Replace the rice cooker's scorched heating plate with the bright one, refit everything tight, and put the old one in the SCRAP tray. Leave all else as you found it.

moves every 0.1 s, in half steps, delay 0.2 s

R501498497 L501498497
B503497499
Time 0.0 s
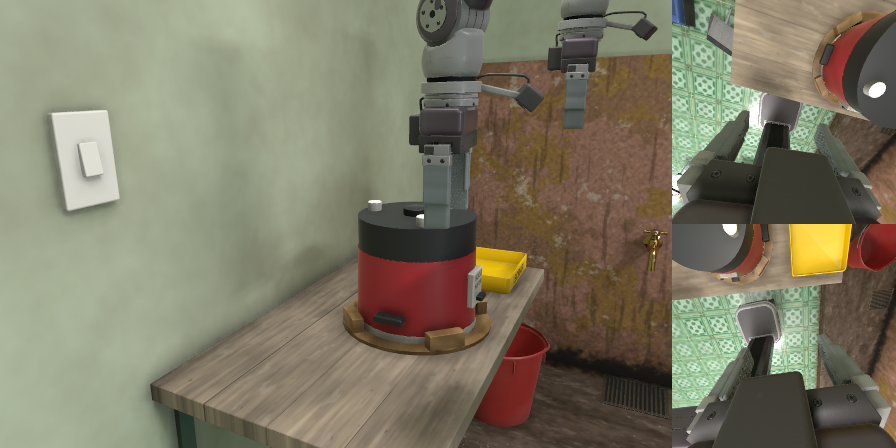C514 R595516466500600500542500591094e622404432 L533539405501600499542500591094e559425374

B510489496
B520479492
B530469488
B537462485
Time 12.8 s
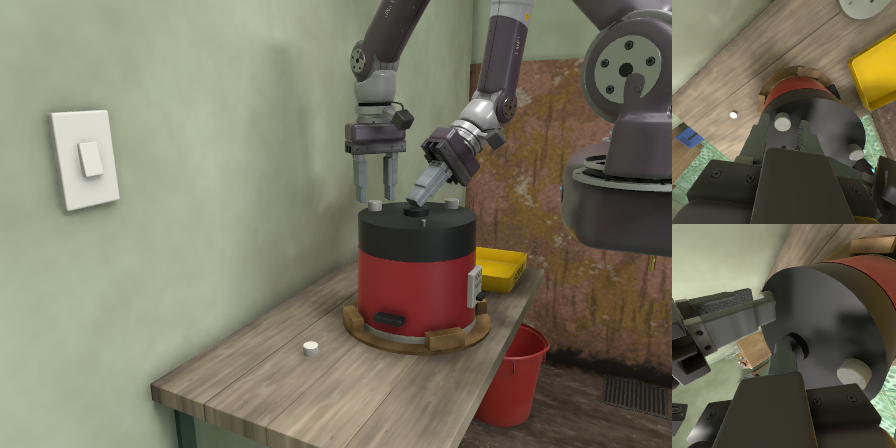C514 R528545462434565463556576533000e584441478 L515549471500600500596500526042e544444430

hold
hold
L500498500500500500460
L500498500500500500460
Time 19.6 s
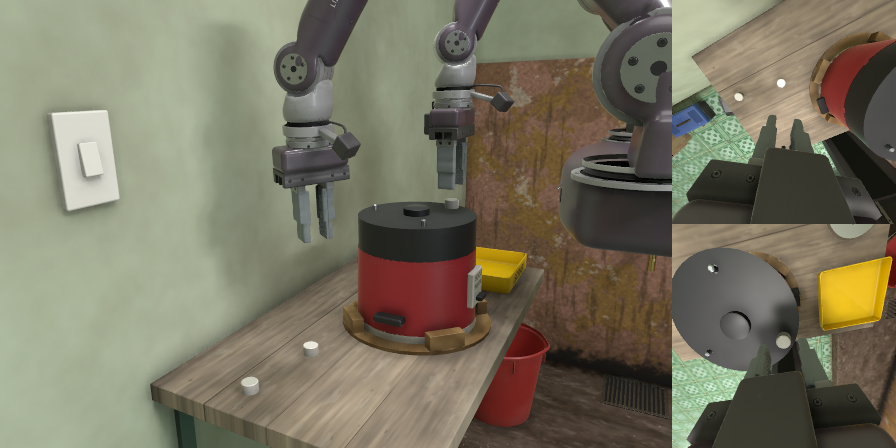C514 R547541472500600500551500586041e586426468 L495548431505599510588491546017e532437405

L603472588529464472500
L603480588529462467496
L600488585530462465500
L586496577530466465494
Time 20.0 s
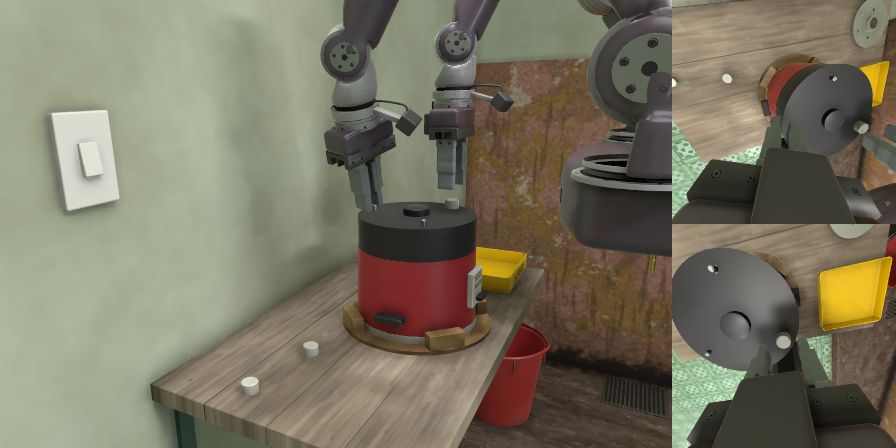C514 R547541472500600500551500586041e586426468 L514543447516595528573470562006e539433406

L569504562527472466500
L548512543522478472500
L526516523515484480500
L511518509509492489500
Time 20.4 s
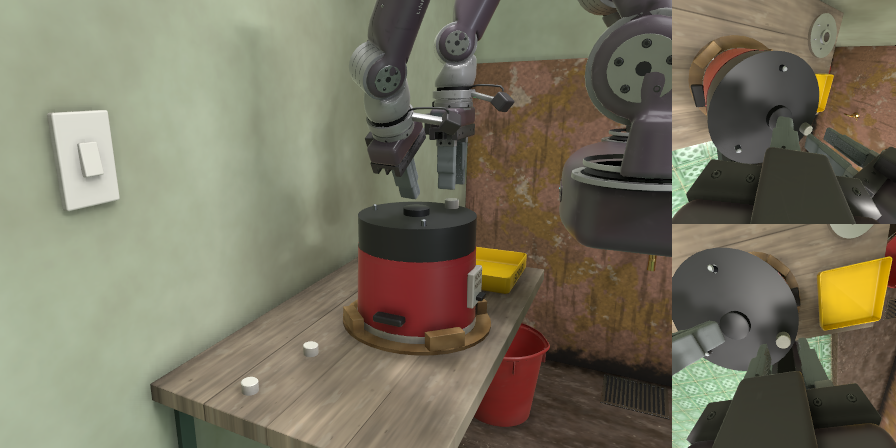C514 R547541472500600500551500586041e586426468 L531543462529581551544442568000e541436410

L505520503
L504518501
hold
hold
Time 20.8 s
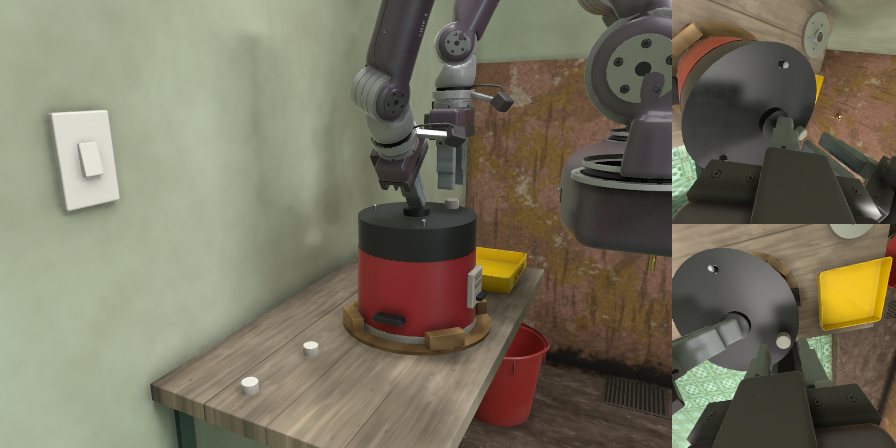C514 R547541472500600500551500586041e586426468 L532546463531578555539437567000e539440412

hold
R502520499 L504510499
R503538497 L504514499
R503542497
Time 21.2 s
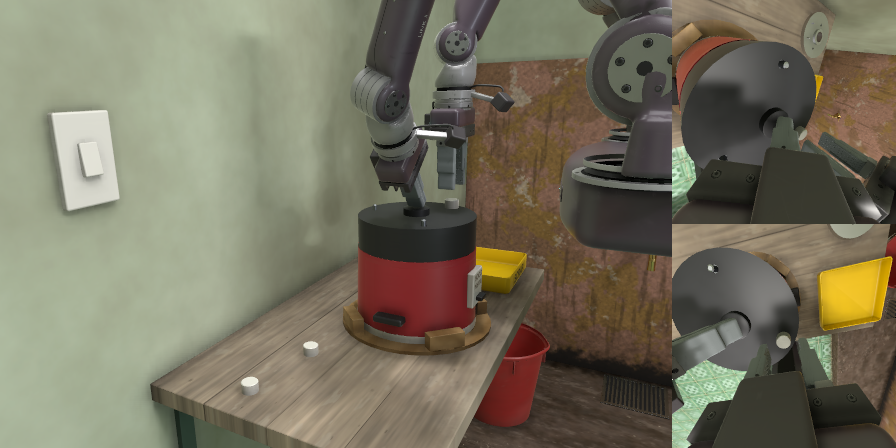C514 R547541472500600500551500586041e586426468 L532546463531577555539437567000e539440412

R502532499
R500518500
L504514499498500501500
hold
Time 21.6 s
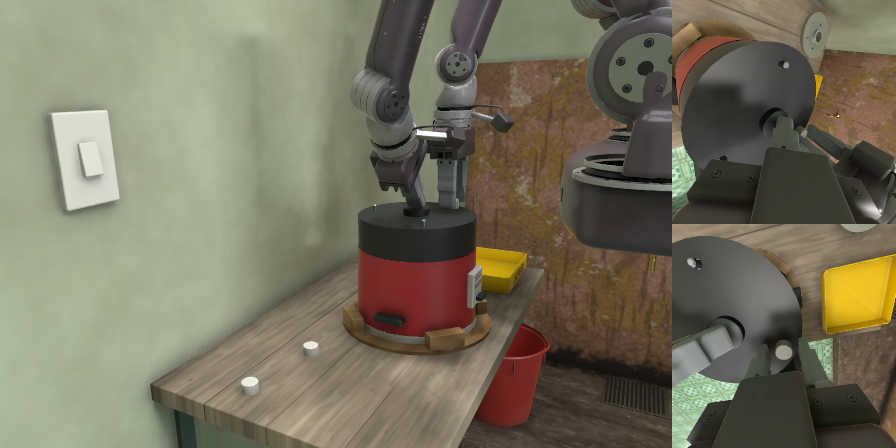C514 R547549472500600500551500586041e579430468 L532546463531577556538436567000e538440412

R500498500500498500460
R500498500500498500460
R500498500500500500464
hold
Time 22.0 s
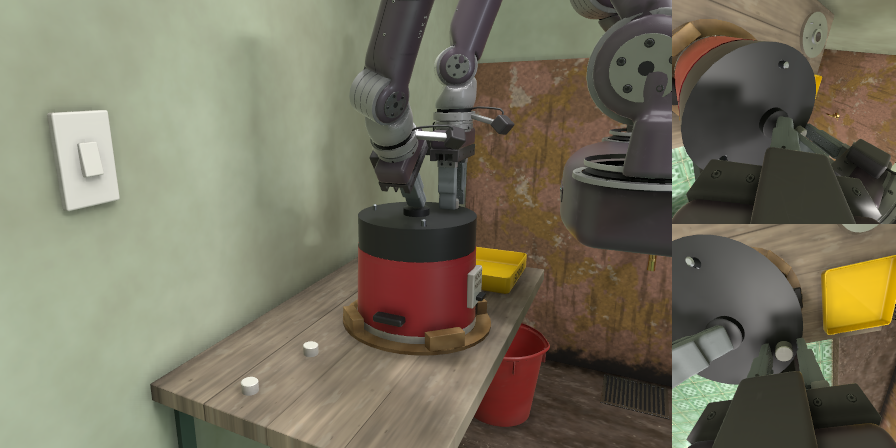C514 R547549472500600500550500587023e579430468 L532546463532577556538436566000e538440412

hold
R502494499
R502488499
R500484500
R500486500
R500492500
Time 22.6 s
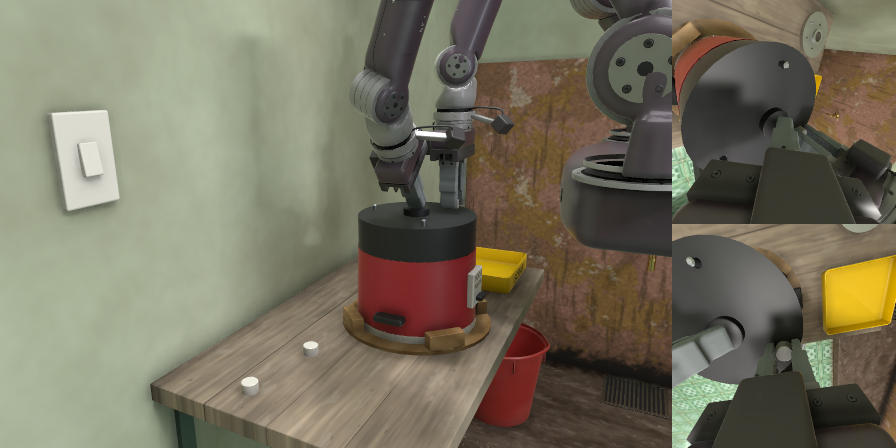C514 R547548472500600500550500586023e580429468 L532546463532577556538436566000e538440412

hold
hold
R500498500
R501496502 L504510499
R496490512 L504496499496500501500
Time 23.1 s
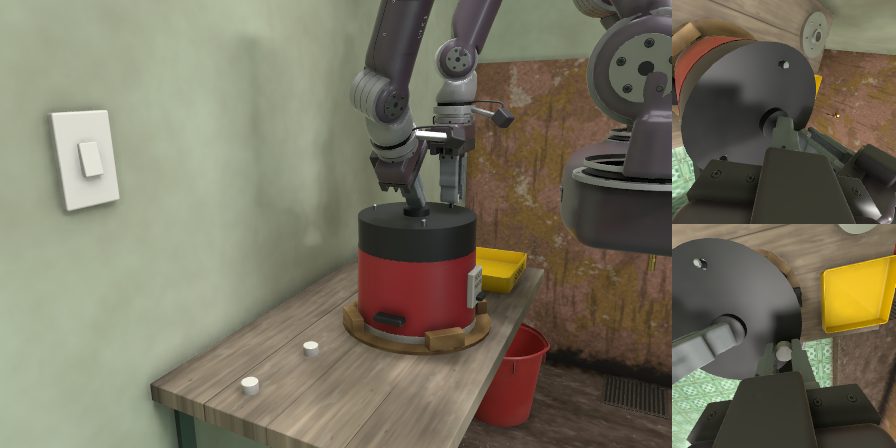C514 R547547472500600500550500586023e581429468 L532546463532577556538436566000e538440412

R492484526 L504480499493500504512
R485488549 L502472499487504513500
R479498570 L503478497479510520528
R471516592 L503488497470512525500
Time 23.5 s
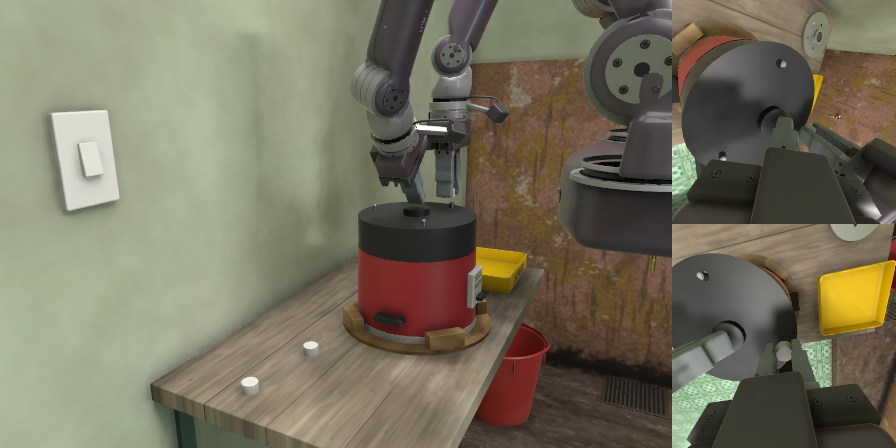C514 R545545476500600500550500586023e582428469 L532544463530579553539439569011e540439411

R466532606 L500494500464514526516
R466552606 L500498500463516527500
R469568597 L499500498463516527514
R475586578 L501500496464516526500
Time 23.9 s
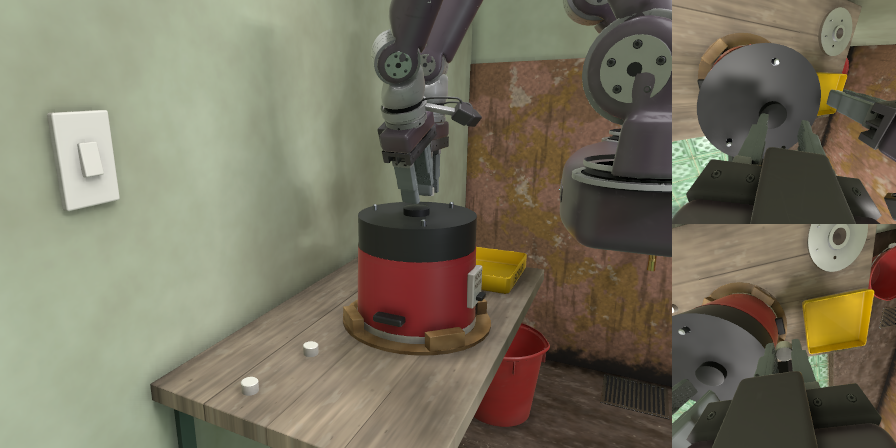C514 R538551498501600499550500586023e575436484 L532542463517594529557467575044e549432415

R482600561 L500502494465516522506
R487614538 L500502494472512518500
R494620519 L498500494481508513500
R497616505 L498500494489504506500
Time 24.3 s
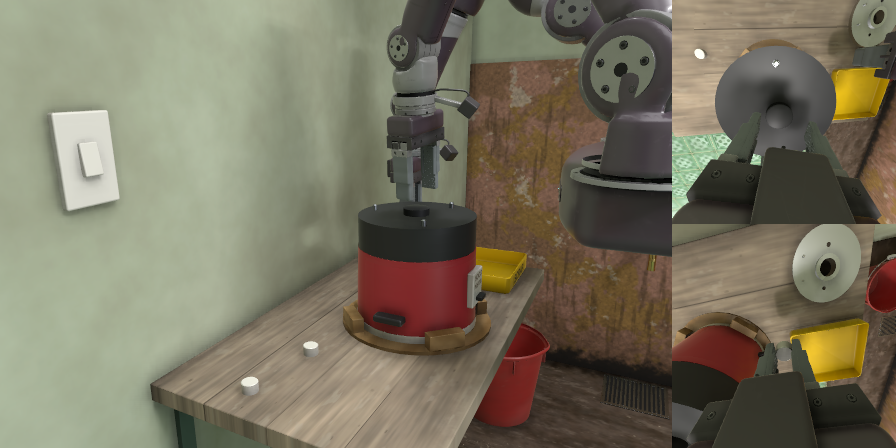C514 R534568511501600500550500586023e567449493 L532542462504600507568492573064e553431420

R502606499
R501582497501500502500
R503556497 L503500497
R501534497
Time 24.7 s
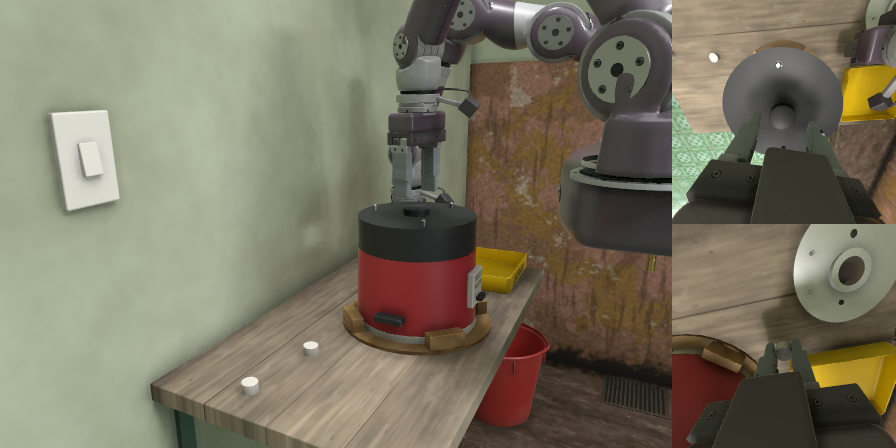C514 R533593513501600500550500586023e558472500 L531542462500600500570500571064e554432422

R501522497
R501510497
hold
hold
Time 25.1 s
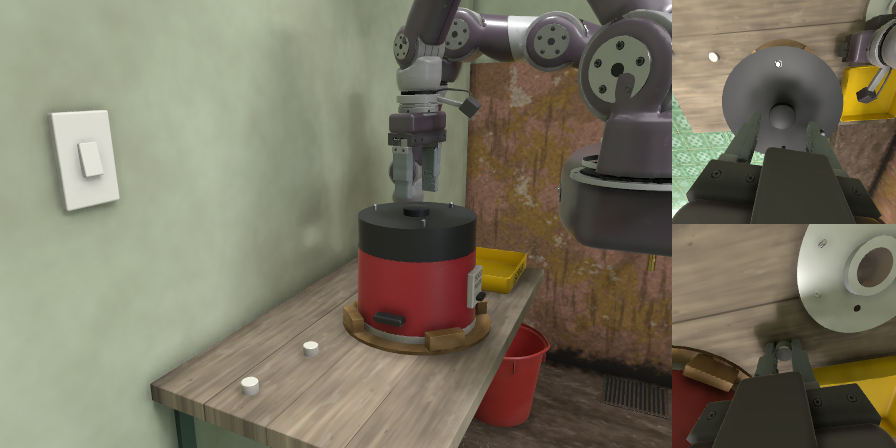C514 R533598513500600500551500586023e557476500 L532543462500600500570500571064e554432422

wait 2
L503498497
hold
L501498497
hold
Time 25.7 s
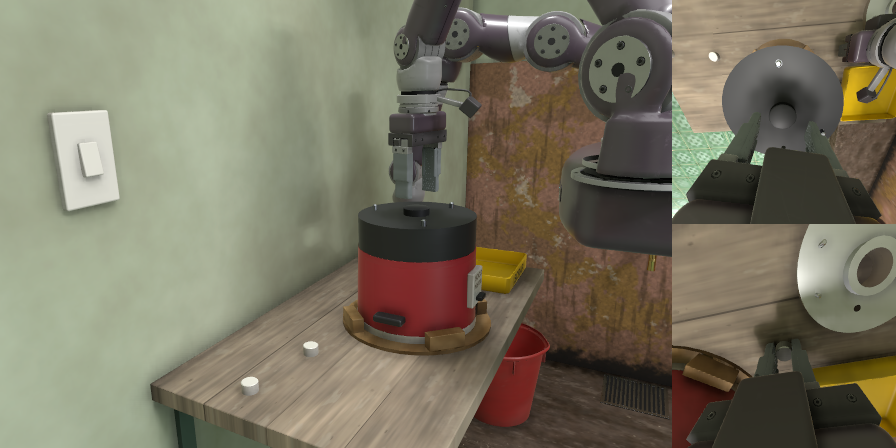C514 R533598513500600500550500586023e557476500 L532542462500600500570500571064e554432422

hold
L499516498
L499534496
L499540496
L499530498
L501516497
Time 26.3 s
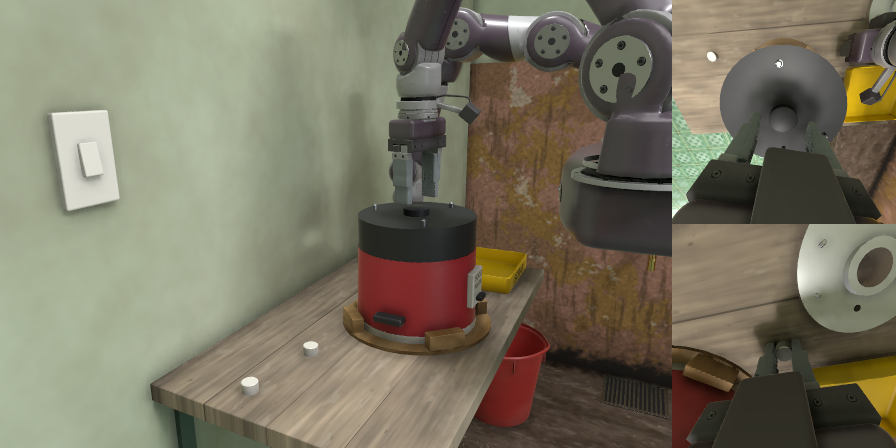C514 R533598513500600500550500586023e557476500 L531546461501600500570500571064e553434424

hold
hold
L502498499501500502460
L500500500501500502460
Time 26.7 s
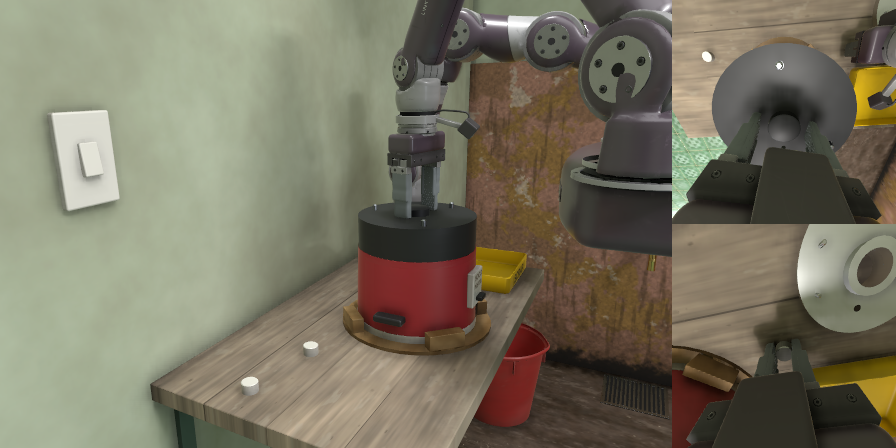C514 R533598513500600500550500586023e557476500 L531550461500600500570500571064e551436426

L501500497500500500460
L501500497500500500490
L501500497500500500490
L501500497500500500490
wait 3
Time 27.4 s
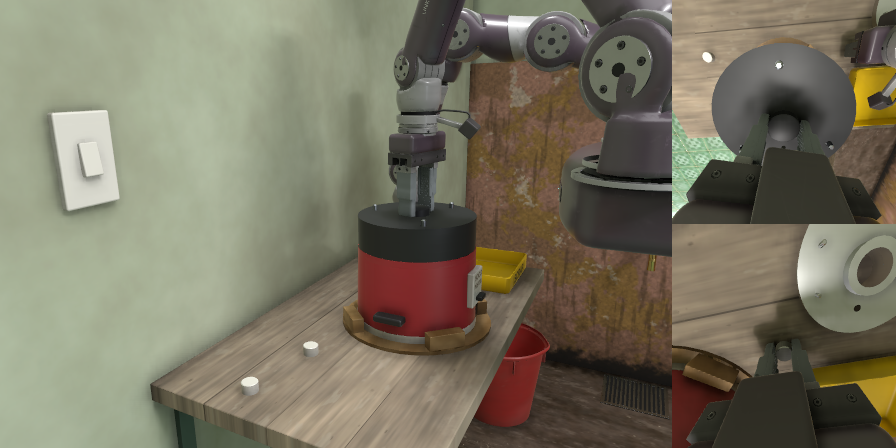C514 R533598513500600500550500586023e557476500 L531550461500600500570500571042e552436426

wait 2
L500480500
L500462500
L502450499
L501446497
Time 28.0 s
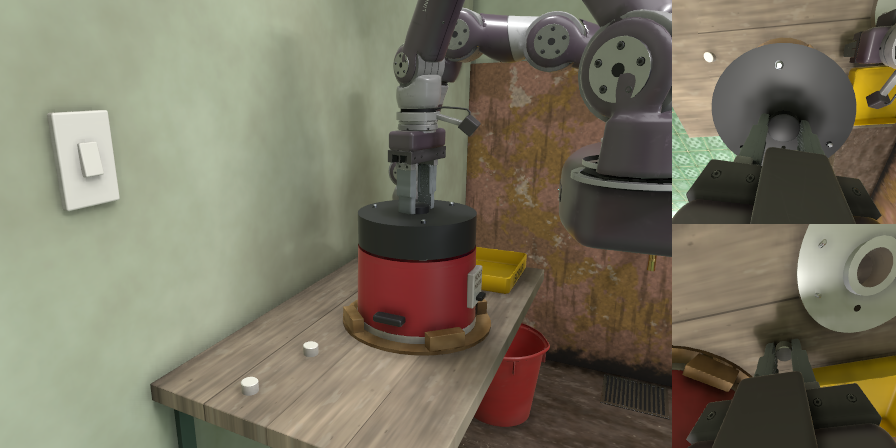C514 R533598513500600500550500586023e557476500 L531548461500600500570500571042e552435425

L501444497
L501446497
L498446494
L494446483
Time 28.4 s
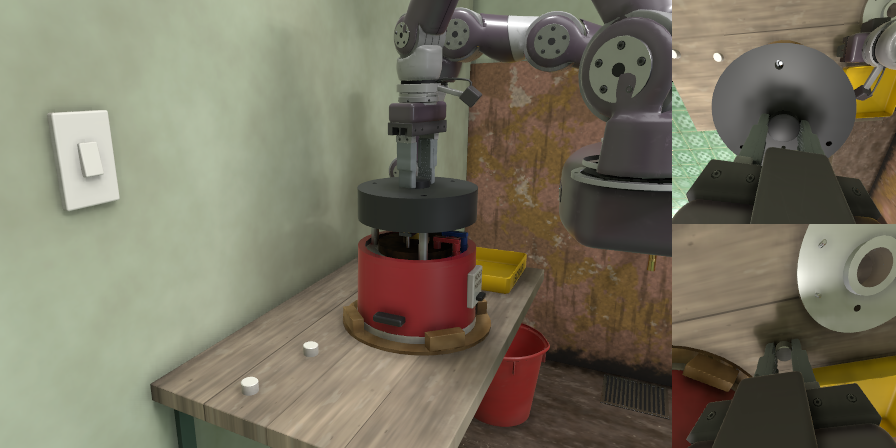C514 R533598513500600500550500586023e557476500 L531536461500600500570500571042e556429418

L482450459
L470460434
L457476409
L449490390
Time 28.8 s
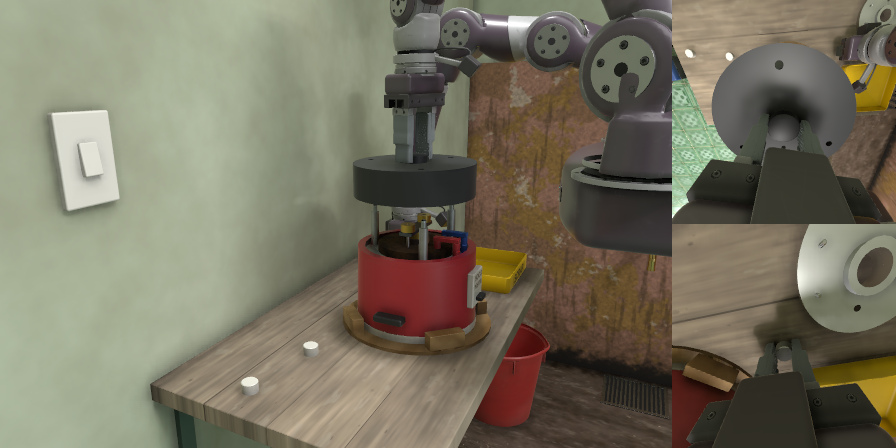C514 R533598513500600500550500586023e557476500 L527526454500600501570499571042e558424409

L447506383
L447520385
L448536389
L452550392
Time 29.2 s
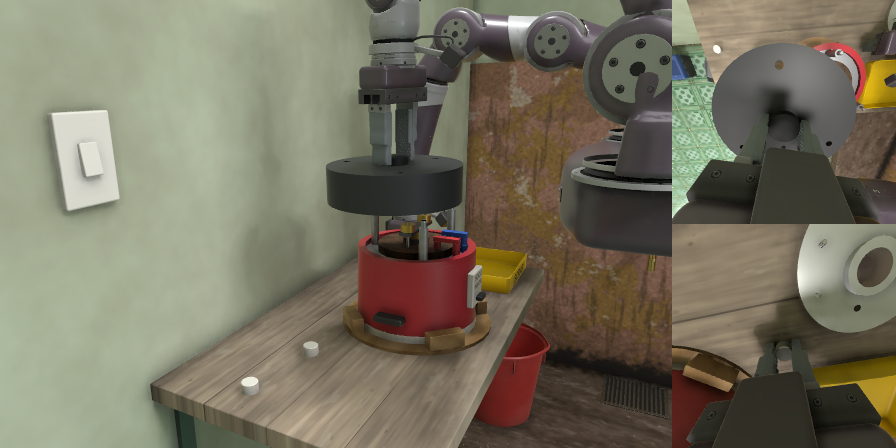C514 R533598513500600500550500586023e557476500 L516527431501600501570498571042e556422399

L456566399
L460580410
L467596427
L475610443
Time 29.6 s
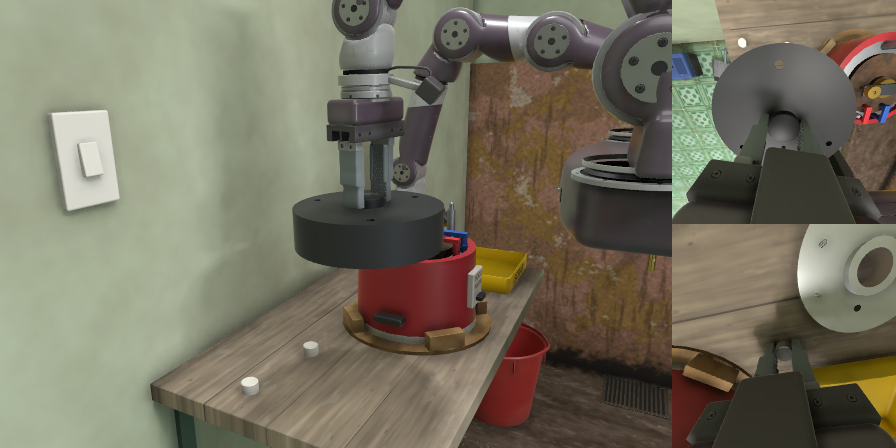C514 R533598513500600500550500586023e557476500 L508538413501600501570498571042e548424395

L486618463
L493622479
Re500504500 L499620490499500503500e413590518
L503610497
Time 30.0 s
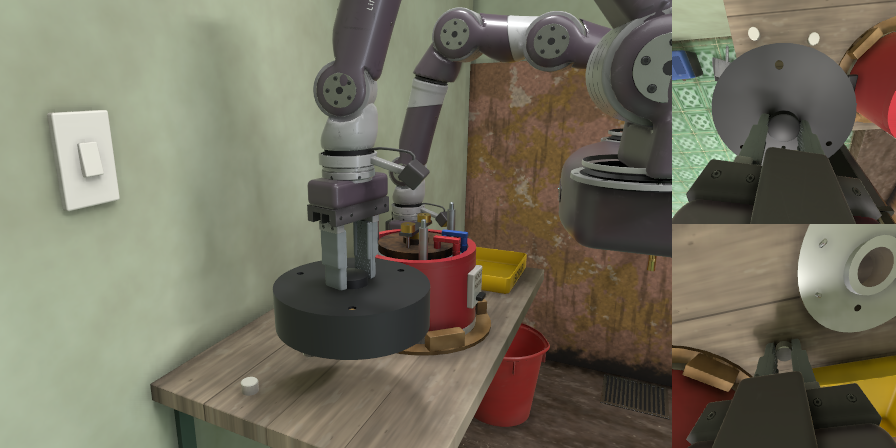C514 R533598513500600500550500586023e557476500 L502564402501600501570499571042e525441396

L504584499
L504558501
L504536501
R502504499500500500519 L503522501
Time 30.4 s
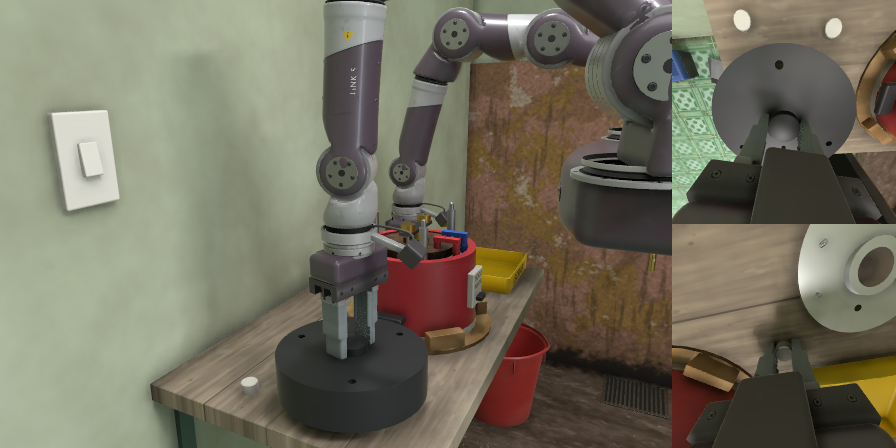C514 R533598513500600500550500586023e557476500 L502583402500600500570500571042e514456398

L502510499
hold
hold
R502496499
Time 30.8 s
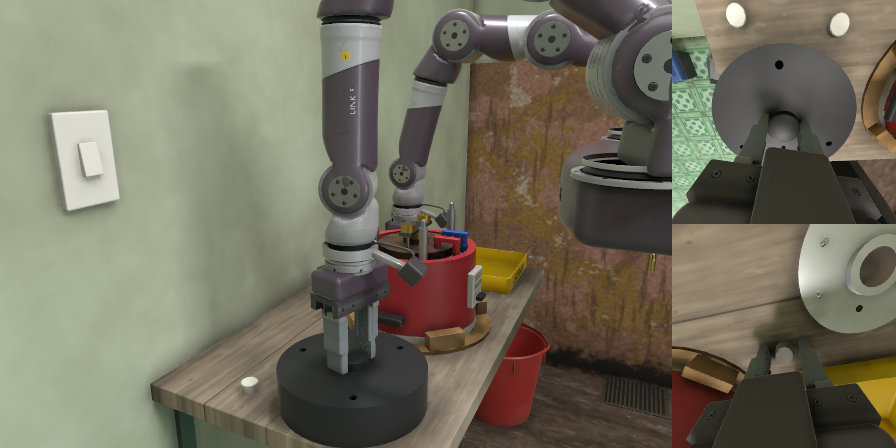C514 R533598513500600500550500586042e557477500 L502585402500600500570500571042e513459399

R502478499
R502456499
R501430497500500500497 L504504499
R503412491
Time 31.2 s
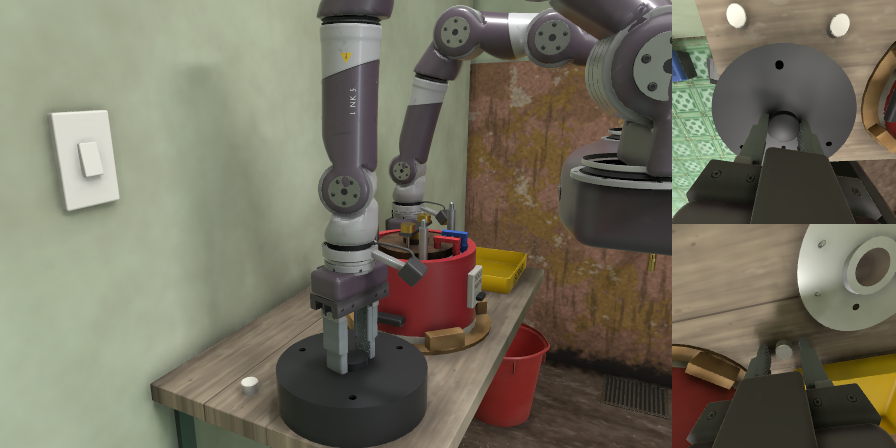C514 R533594513500600500550500586042e558473500 L502585402500600500570500571042e513459399

R502394480500500500500
R504384467
R505384450498500501500
R506394435494500502481
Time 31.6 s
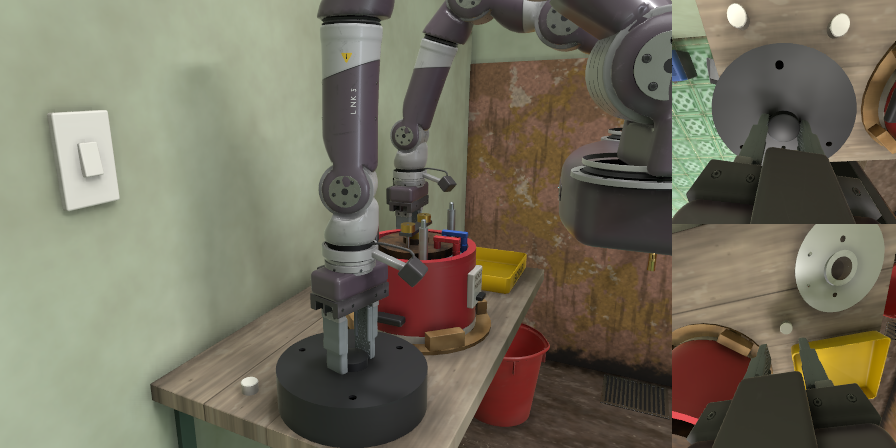C514 R534573509499600501550500586039e564455494 L502586402500600500570500571042e513459399

R504410417482500508500
R503426402469500514493
R503444402460500519500
R502462409456500521495
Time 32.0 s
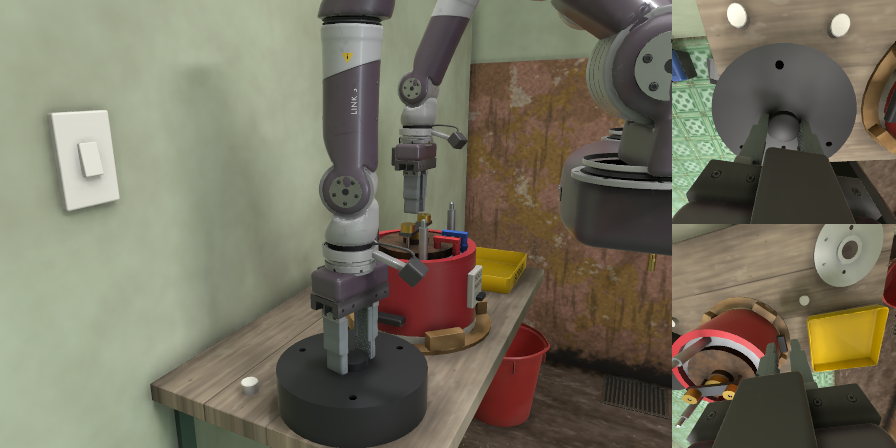C514 R534554493493599490550512586013e573439485 L502586402500600500570500571042e513459399

R500476418457500523500
R498482425458500525494
R499490439461500523500
R498496454465500520500
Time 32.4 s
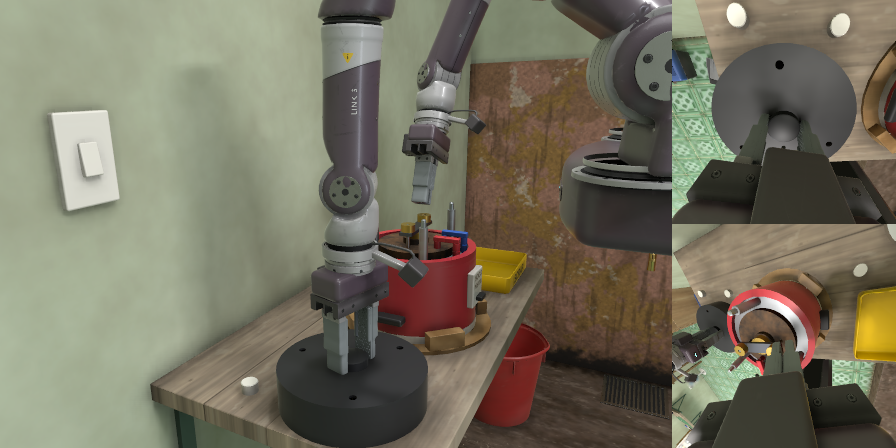C514 R534549477480592465547540579000e577436484 L502586402500600500570500571042e513459399

R499504473475500514500
R498510488484500509500
R501516496
R503518497496500501500
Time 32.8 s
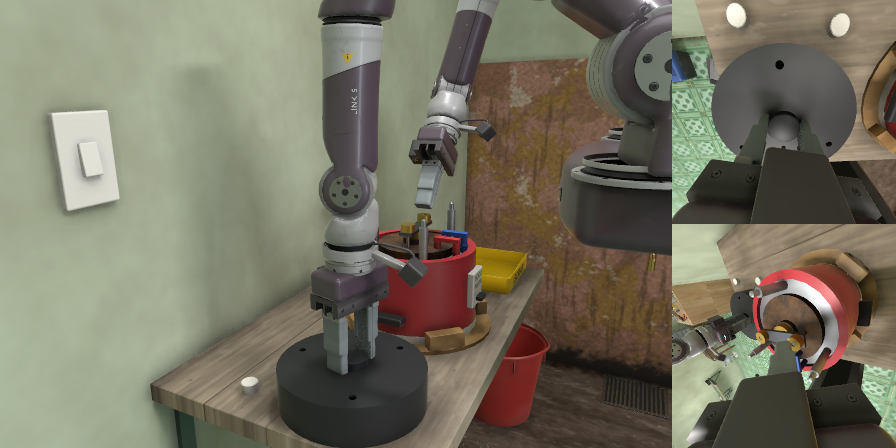C514 R534549469469579447540562568000e576440488 L502586402500600500570500571042e513459399

hold
hold
hold
L502504499500500500521
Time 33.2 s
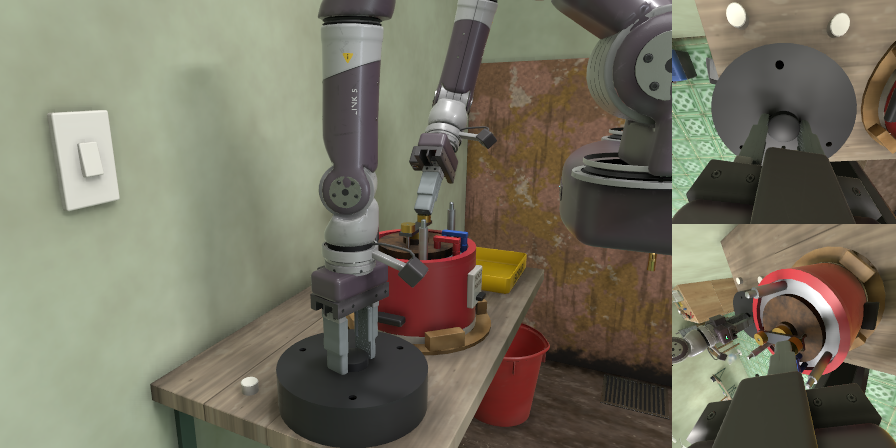C514 R534551469468577446539563567000e575442489 L502586402500600500570500571042e513459399

hold
hold
hold
L502490499
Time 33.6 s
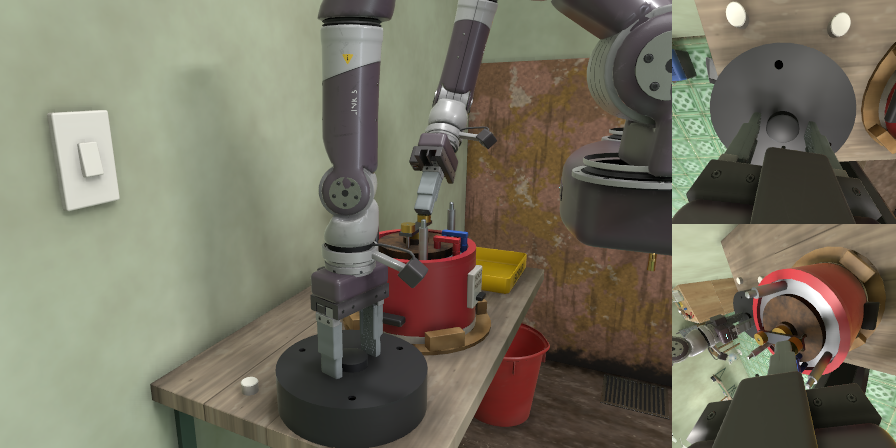C514 R534551469468577445539563567000e575442489 L502586402500600500570500571063e513460399

L502472499
L509448508500498500496
L520428523500496500500
L534416539500492500491
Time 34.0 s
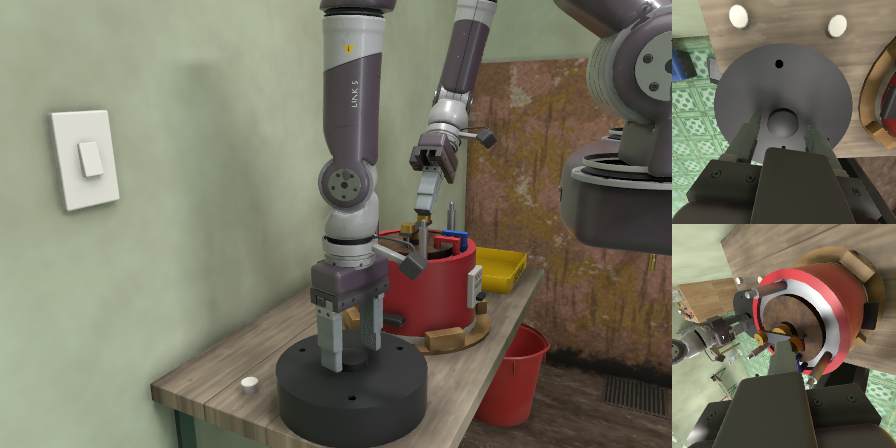C514 R534551469468577445539563567000e575442489 L503580402500600500570500572063e516454398

L546410556500490500500
L556412568500490500494
L560418573499490498500
L564424578501490497495
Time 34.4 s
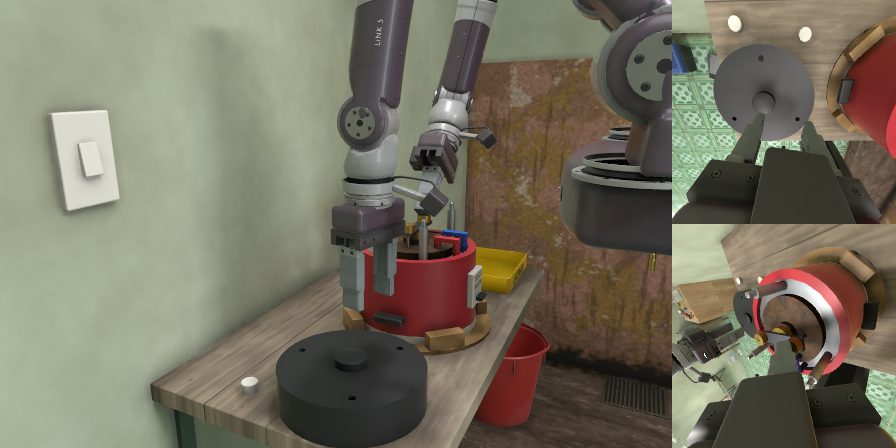C514 R534551469468577445539563567000e575442489 L511563413499600500565501576048e531438404

L567428581501490497500
L572436584501490497494
L573444588501488497500
L572460584501488497494
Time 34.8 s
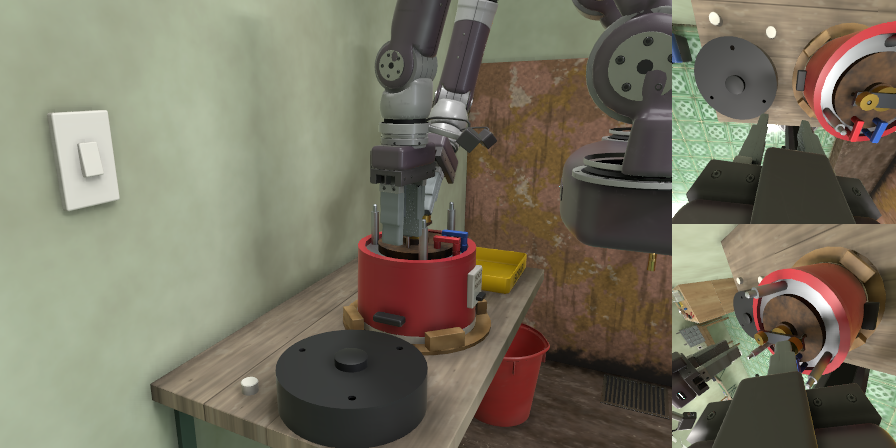C514 R534551469468577445539563567000e575442489 L523549427499600500560501580037e545430407

L566478577503490497500
L555504564503490497497
L542530551501492497500
L528544535501494497500
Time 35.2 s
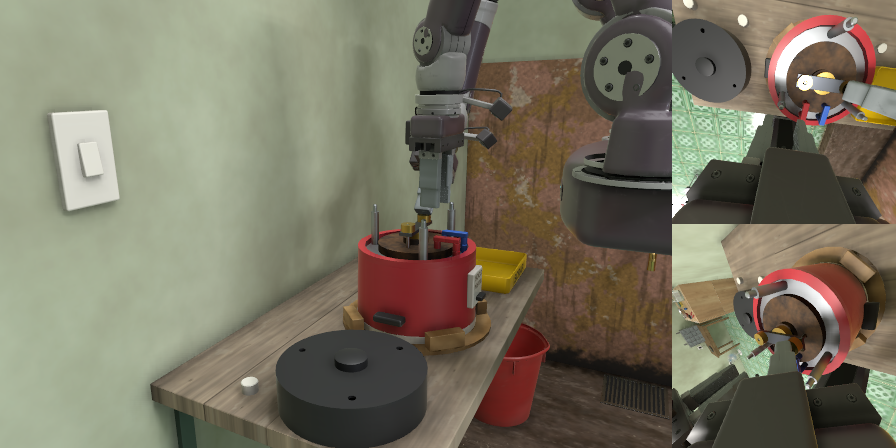C514 R534551469468577445539564567000e575442489 L538543444499600500553501585028e558427413

L516548518501496497500
L508536506502496499500
L503518501
hold
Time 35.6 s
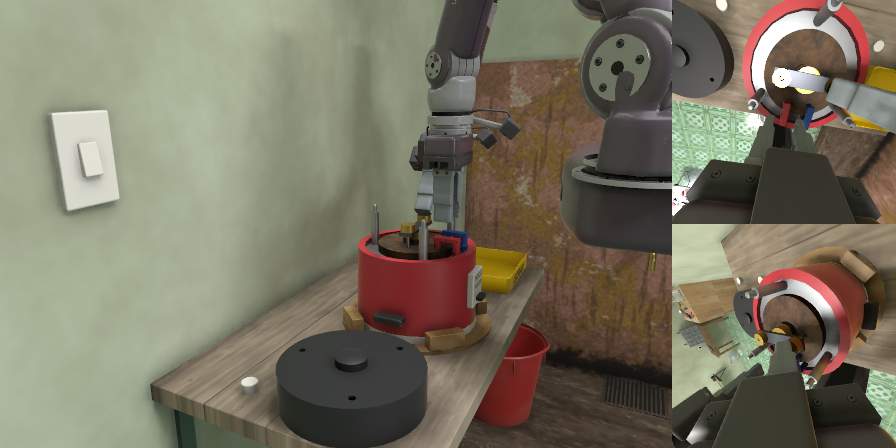C514 R534551469468577445539564567000e575442489 L542552449500600500549500587028e556432422

hold
L502498499
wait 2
L503498501
hold
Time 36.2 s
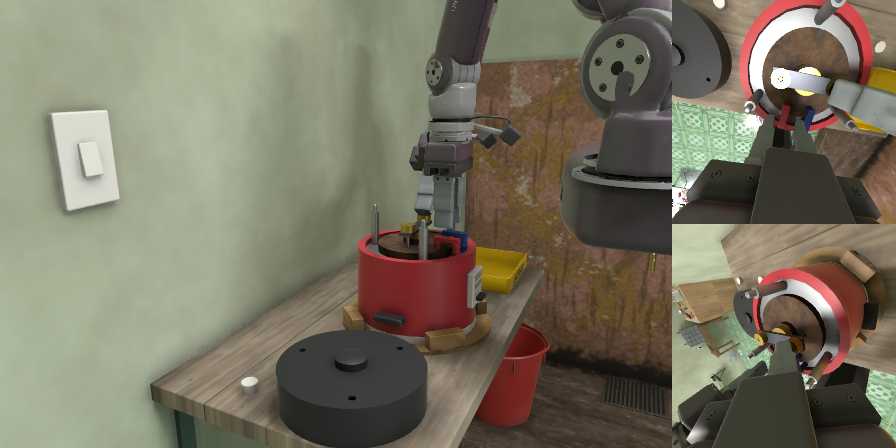C514 R534551469468577445539564567000e575442489 L542553449500600500549500587028e556433422

hold
hold
R502510499 L502518499500502500500
R502512499 L502534499500504500500
L500536500
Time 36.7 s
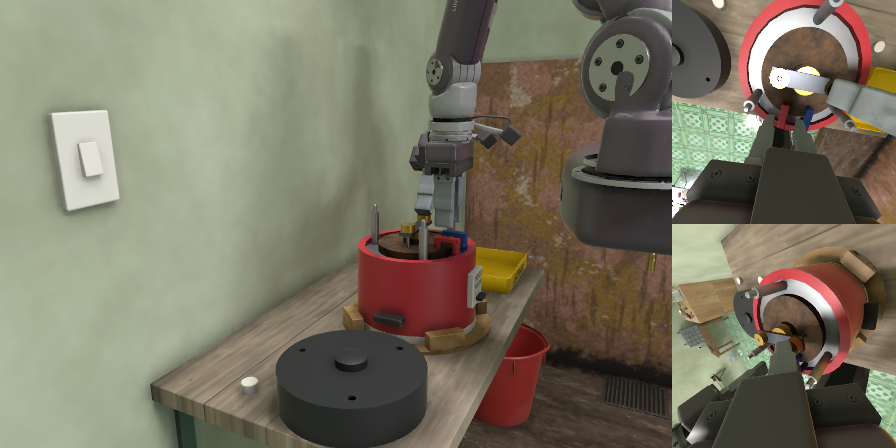C514 R534551469468577445539564567000e575442489 L542552450500600500549500587028e556432422

L500530500
L500516500
hold
L500500500
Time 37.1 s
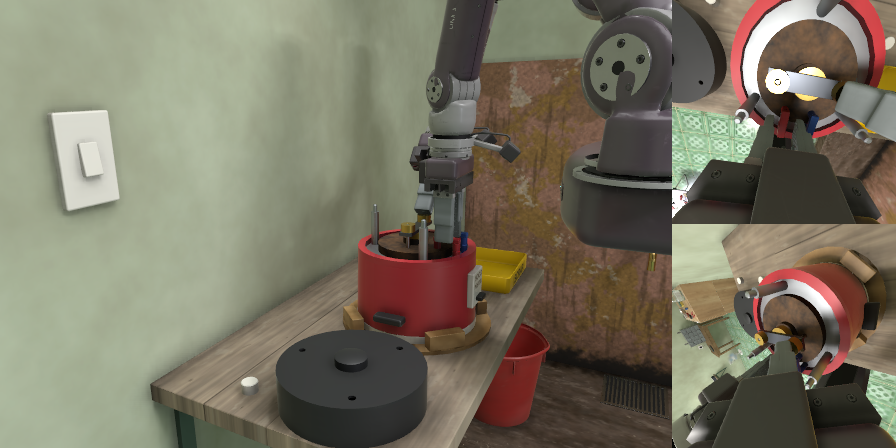C514 R534551469467577445539564567000e575442490 L542560449500600500551500586028e554438427

L500500500500500500471
hold
hold
hold
